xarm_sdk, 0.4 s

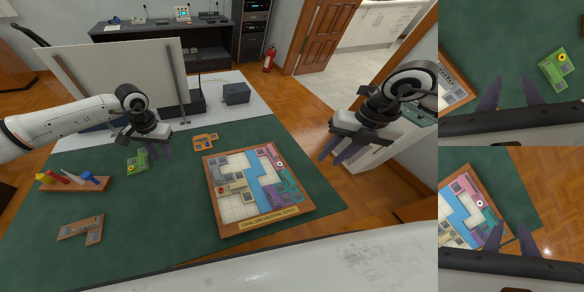R 349 -410 948, 0 0 -100, -54 -84 0, 34. L 499 146 874, 0 -1 -100, 29 96 -1, 46. Base. Camera 145 -13 1342, 62 -11 -77, -17 -99 0
right.set_servo_cartesian([349.0, -409.9, 947.9, 179.9, -0.1, -32.5])
right.set_gripper_position(228)
left.set_servo_cartesian([499.3, 146.4, 874.1, -179.7, -0.1, 162.9])
left.set_gripper_position(308)
base.move(0.0, 0.0, 0.0)

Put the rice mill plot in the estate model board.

right.set_servo_cartesian([349.0, -410.0, 947.8, 179.9, -0.1, -32.5])
left.set_servo_cartesian([548.1, 245.2, 848.4, -180.3, -0.2, 187.6])
